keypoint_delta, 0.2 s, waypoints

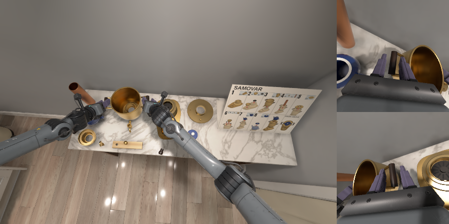R -110 773 366, -39 61 69, 86 50 4, 40. L -344 773 355, 21 67 72, 94 -34 4, 36. Base. Head 5 69. Camera 917, 0 93 36, 100 0 0

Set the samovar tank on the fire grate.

R500499500530519501470483498 L501499500465514498533489501 B500500500 E495500
